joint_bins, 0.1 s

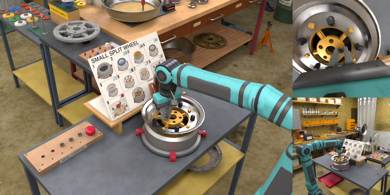R joints -21 -12 111 0 82 21, 496 167 105, 0 0 -100, 0 100 0, 18. Base. Camera -378 736 986, 70 -38 -60, -46 -89 2

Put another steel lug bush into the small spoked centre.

128 128 129 128 127 128 19 128 128 128
